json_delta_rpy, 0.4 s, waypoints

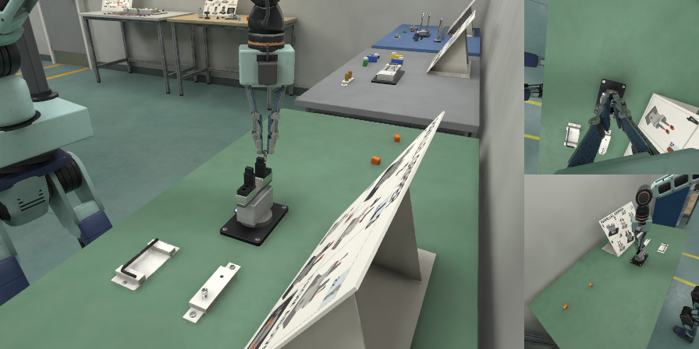R 589 250 155, -1 -1 -100, 77 64 -1, 9. Base. Camera 995 -299 455, -53 70 -48, 80 60 0

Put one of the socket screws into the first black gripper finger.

{"arm": {"position": {"x": 0.1, "y": -0.4, "z": -6.3}, "rotation": {"roll": 0.2, "pitch": -0.1, "yaw": -0.1}, "grip": 0.05}}
